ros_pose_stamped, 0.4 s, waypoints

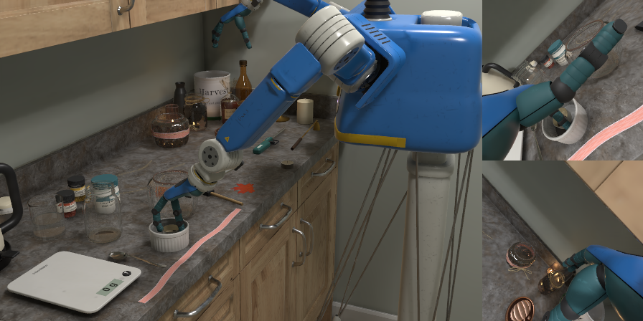R 544 -279 326, 0 0 -100, 100 0 0, 96, tips 15 -12 123, 21 106 124, 4 106 125. L 402 503 45, 1 -1 -100, -100 10 -1, 47, tips 123 -14 25, 17 -51 126, 4 -100 127. Camera -112 1639 652, 29 -89 -34, -95 -31 -2
right_pose: {position: {x: 0.5440, y: -0.2791, z: 0.3256}, orientation: {x: -0.707, y: -0.707, z: 0.001, w: 0.001}}
right_gripper: {position: 0.0960}
right_thumb: {thumb_x: 0.0150, thumb_y: -0.0120, thumb_z: 0.1231}
right_index: {index_x: 0.0212, index_y: 0.1056, index_z: 0.1243}
right_middle: {middle_x: 0.0040, middle_y: 0.1063, middle_z: 0.1253}
left_pose: {position: {x: 0.4023, y: 0.5034, z: 0.0453}, orientation: {x: -0.673, y: 0.740, z: -0.007, w: 0.002}}
left_gripper: {position: 0.0467}
left_thumb: {thumb_x: 0.1232, thumb_y: -0.0140, thumb_z: 0.0252}
left_index: {index_x: 0.0166, index_y: -0.0512, index_z: 0.1255}
left_middle: {middle_x: 0.0039, middle_y: -0.1003, middle_z: 0.1266}

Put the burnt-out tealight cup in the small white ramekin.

right_pose: {position: {x: 0.5438, y: -0.2789, z: 0.3256}, orientation: {x: -0.707, y: -0.707, z: 0.001, w: 0.000}}
left_pose: {position: {x: 0.4025, y: 0.5035, z: 0.0262}, orientation: {x: -0.674, y: 0.739, z: -0.006, w: 0.005}}
left_gripper: {position: 0.0470}
left_thumb: {thumb_x: 0.1232, thumb_y: -0.0135, thumb_z: 0.0256}
left_index: {index_x: 0.0166, index_y: -0.0537, index_z: 0.1261}
left_middle: {middle_x: 0.0034, middle_y: -0.0968, middle_z: 0.1273}
